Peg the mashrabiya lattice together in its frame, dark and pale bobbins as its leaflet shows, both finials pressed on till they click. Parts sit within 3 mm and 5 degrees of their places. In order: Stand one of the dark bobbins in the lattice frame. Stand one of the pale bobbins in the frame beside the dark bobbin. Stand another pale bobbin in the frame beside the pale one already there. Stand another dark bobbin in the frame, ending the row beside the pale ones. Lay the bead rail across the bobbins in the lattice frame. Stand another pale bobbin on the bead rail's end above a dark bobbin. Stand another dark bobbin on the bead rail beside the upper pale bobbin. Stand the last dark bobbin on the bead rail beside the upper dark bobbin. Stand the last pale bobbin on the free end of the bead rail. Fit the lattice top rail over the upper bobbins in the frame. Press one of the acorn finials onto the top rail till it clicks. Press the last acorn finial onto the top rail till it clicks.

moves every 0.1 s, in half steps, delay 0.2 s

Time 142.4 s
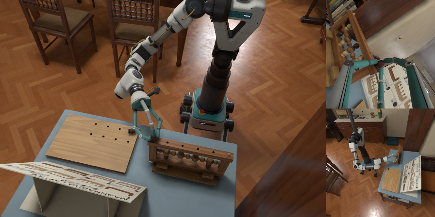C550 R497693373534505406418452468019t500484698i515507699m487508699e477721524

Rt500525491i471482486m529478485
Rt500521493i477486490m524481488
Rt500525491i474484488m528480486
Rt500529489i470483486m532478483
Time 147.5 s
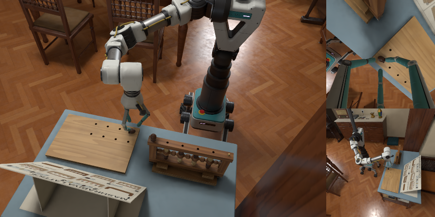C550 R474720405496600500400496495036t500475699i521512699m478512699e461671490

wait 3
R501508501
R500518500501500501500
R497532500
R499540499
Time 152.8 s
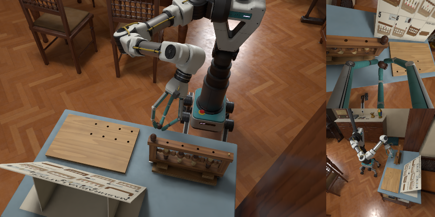C550 R506698388465583456429508570021t500485699i515509699m484510699e469663476

R569472474462530494500e530450460
R569472474460528493500e536446459
R569474474460528493500e540444458
R569474474459526491500e546444458
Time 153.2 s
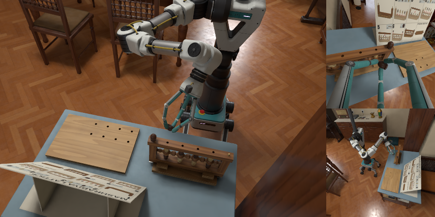C550 R515694383459574447441523577021t500485699i515509699m484510699e472657470

R569476474460526490500t500502500i491498497m508497497e550444456
R569476474459524488500e558444456
R570478473459522488500e564444456
R570478473459522488500e568442457
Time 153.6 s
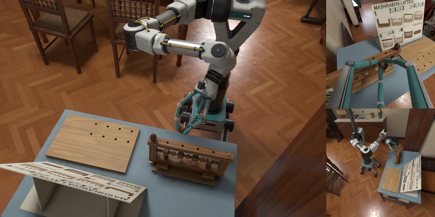C550 R526689378453563438455543578021t500485699i515509699m484510699e480648463

R570480473457520487500e575444458
R570482473457520487500e580446460
R570484473456518486500e583450463
R570484473456516486500m509497497e585454465
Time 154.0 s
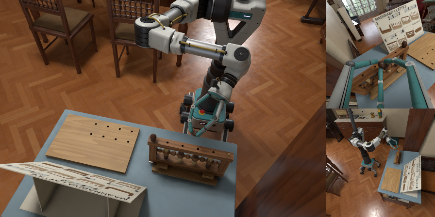C550 R536685373449551431468563570021t500485699i515509699m484509699e491638455

R569486471456514486500e591458468
R570490470456514486500e597468468
R570492470454512484500e597478471
R569500471454510484500e598490472
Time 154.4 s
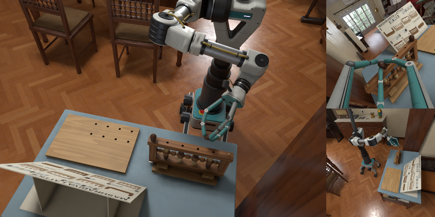C550 R547682368445537425480581555021t500485699i515509699m484509699e506630449

R567506473454508484500e596500475
R560518477457508484500e594512476
R553524479461506485500e587514481
R539528485470504488500e572518485
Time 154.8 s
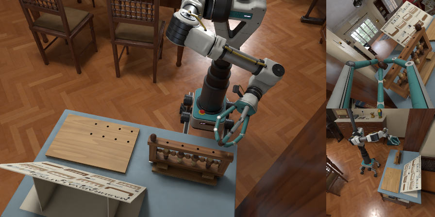C550 R558681362443522421491594533021t500485699i515509699m484509699e523627444

R528524491477502492500m509498498e554516490
R515516495e535508495
R508510500e524500498
Re511498500
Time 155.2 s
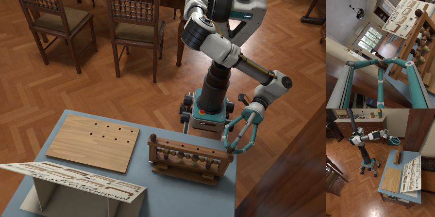C550 R565685359441511420498599515021t500485699i515509699m484509699e535629442

hold
hold
hold
hold
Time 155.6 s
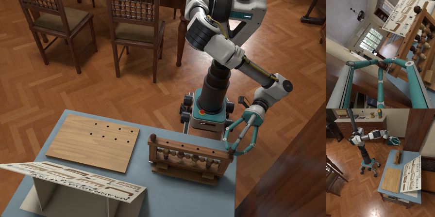C550 R566686358441509420499599512021t500485699i515509699m484510699e538628442

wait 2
R501500501e507494501
R500504503e513494501
R500508503499500501500e516492501
R499512504e518494501
